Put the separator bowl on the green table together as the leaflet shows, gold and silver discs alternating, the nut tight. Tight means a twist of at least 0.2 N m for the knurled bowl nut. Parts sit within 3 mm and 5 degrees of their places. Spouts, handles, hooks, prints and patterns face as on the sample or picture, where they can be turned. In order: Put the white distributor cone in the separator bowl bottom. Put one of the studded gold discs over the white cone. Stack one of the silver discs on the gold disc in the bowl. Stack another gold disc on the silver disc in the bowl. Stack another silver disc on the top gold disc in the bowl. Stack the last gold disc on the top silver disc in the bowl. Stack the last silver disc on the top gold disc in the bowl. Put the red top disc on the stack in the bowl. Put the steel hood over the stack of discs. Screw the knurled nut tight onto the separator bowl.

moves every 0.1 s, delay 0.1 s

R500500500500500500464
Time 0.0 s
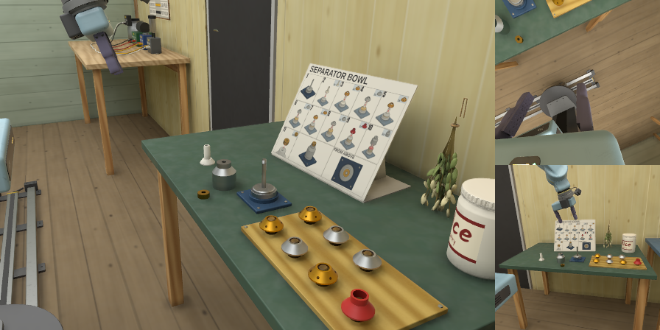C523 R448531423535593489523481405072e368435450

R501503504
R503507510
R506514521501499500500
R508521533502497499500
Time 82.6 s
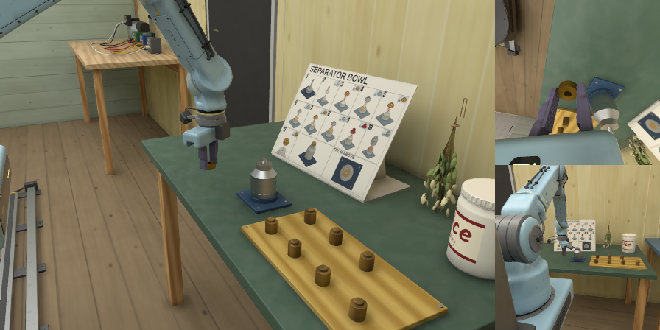C523 R481593480499600501541500591028e442479442

R506480499500467500500e502492484
R507480498500467499500e503493484
R508481498500467499500e503495484
R510482498499467500500e504497484
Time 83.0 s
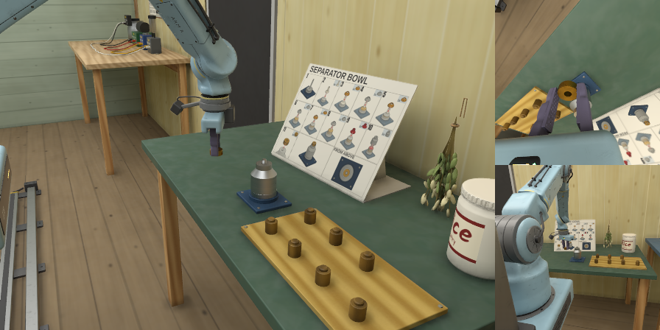C523 R483584479500600501492499600028e443475435

R511482497499467500500
R513484497500467500500
R516487497500466500500
R518492496500467500500
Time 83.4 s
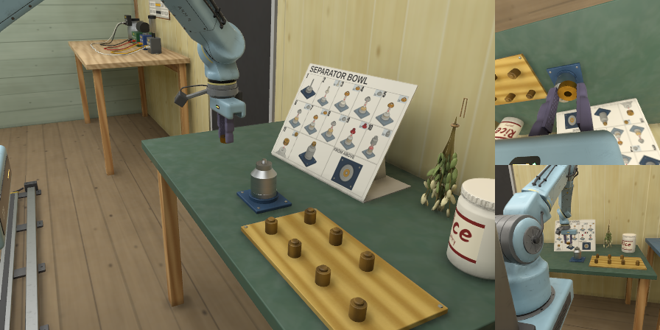C523 R489577478500600500445500583028e446476429

R519497495500467500500
R519502496500467500500
R520506496500466500500
R518510496500466500500
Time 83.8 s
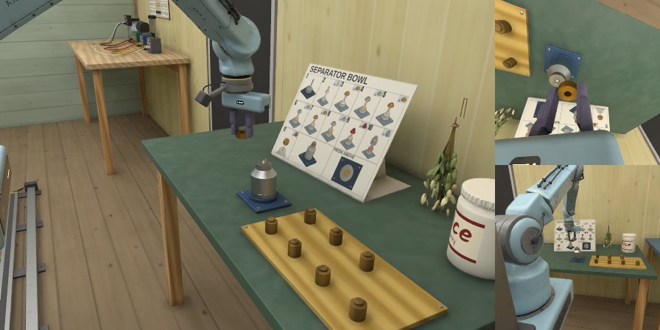C523 R497576476499600500411499546028e451482425

R516514496500467499500
R514516497500469499500
R514517497500471500500
R512517497500481500500
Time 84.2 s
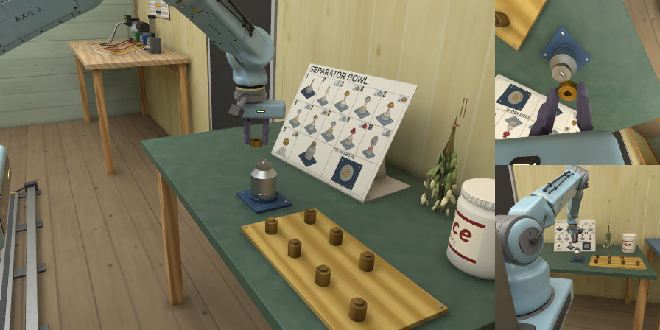C523 R504582475500600500400500499028e456491423

R509515498500491500500
R505508499
hold
hold
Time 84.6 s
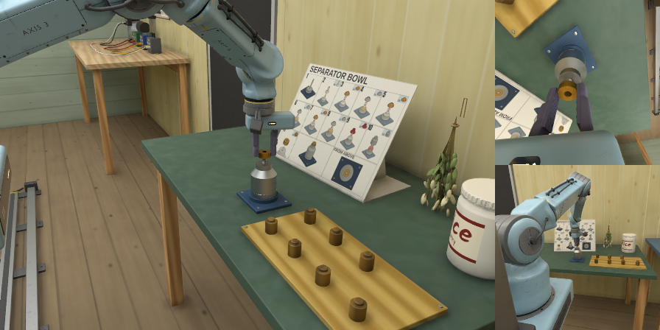C523 R507587474499600500401499486028e458495423

hold
hold
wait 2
R500503500
R499506499
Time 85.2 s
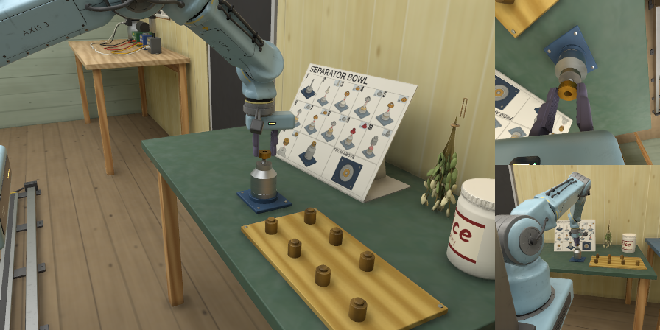C523 R507587474499600500401499486028e458495423

R499508499
R500507500
hold
R500501501500499500500
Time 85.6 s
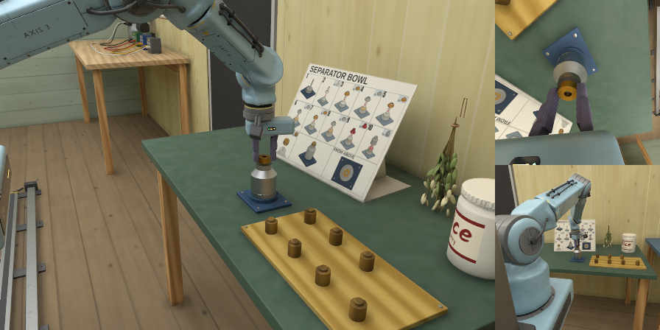C523 R507590473499600500401499486028e458496423

hold
hold
R500501501500507500500e501502499
R500501502500516500500
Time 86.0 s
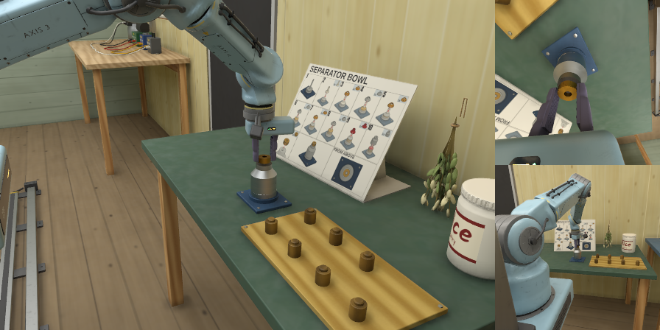C523 R507590474499600500401499490028e458497423

R500501504500527500500
R501501505500537500500
R502501506500545500500
R504501506500551500500
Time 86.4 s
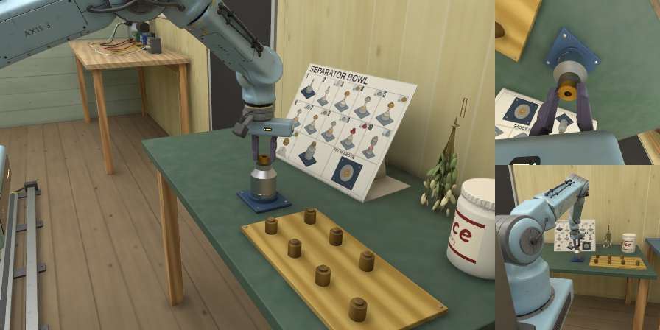C523 R507590475499600500408499540028e457496427

R505500505500553500500
R506500505500554500500e497502512
R507500503500554500500
R508500502500554500500
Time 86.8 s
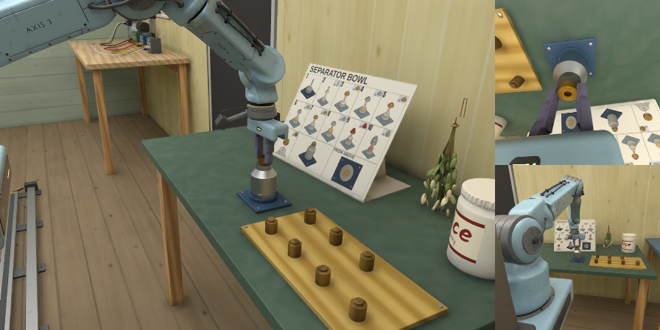C523 R509590477499600500465500594028e455496433

R508500500500554500500
R508500499500554499500
R508500497500554499500
R507500496500553500500
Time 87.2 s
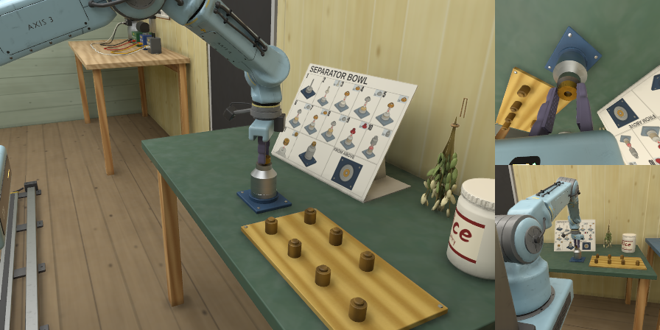C523 R512590478499600500542500591028e454497439

R507500494500554500500e498502507
R505500493499554500500e497500506
R504500492499554500500
R503499492499554500500
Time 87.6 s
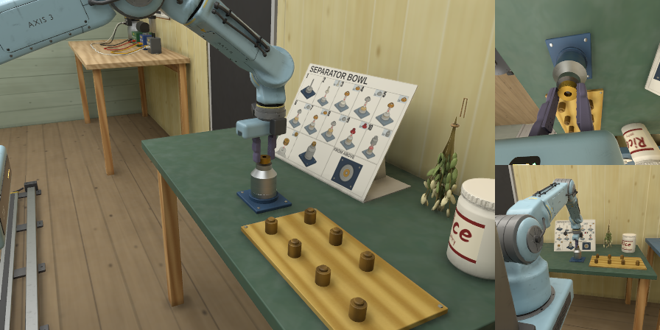C523 R514590476499600500595501532028e452497442

R501499491499554500500
R499499491499554500500
R498499492499554500500
R496499492499552500500
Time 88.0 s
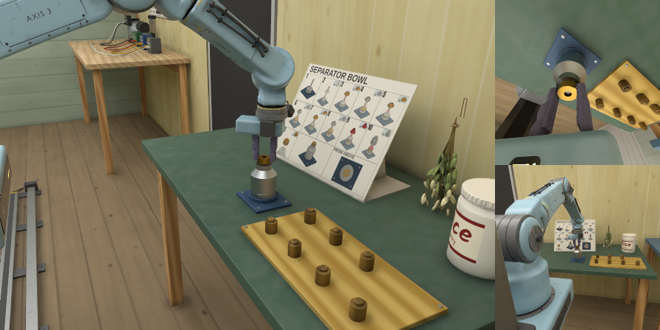C523 R514590473499600500589501454028e449496447

R496499494500548500500
R495499495500542500500e494497508
R496499496499532500500e495497505
R497499497500522500500e497498505
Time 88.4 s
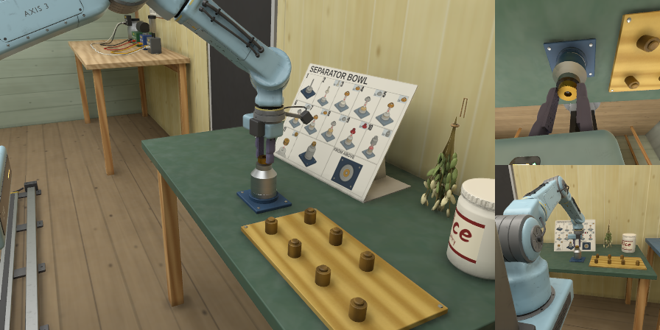C523 R512590471499600500546500411028e447495451

R498499498500511500500
hold
hold
R499499499499500501511
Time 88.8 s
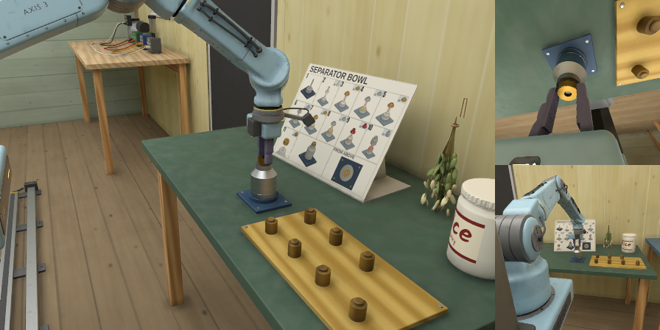C523 R512590471500600500537500407028e446495452

hold
R499499500500500500500
hold
R501500500500499500500
